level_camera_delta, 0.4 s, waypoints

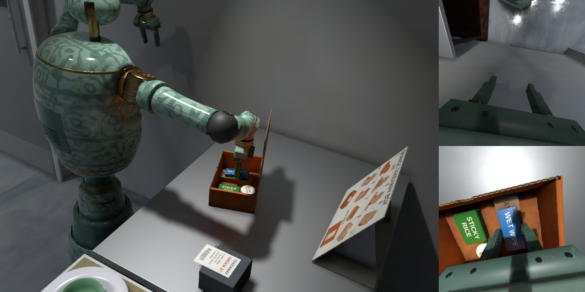R 127 927 1284, -8 100 1, 19 1 98, 43. L -274 631 1842, 13 98 15, -83 3 56, 64. Base. Camera 980, 3 54 84, 100 -6 0

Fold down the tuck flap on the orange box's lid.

R499491500500500500508 L500500500 B500500500
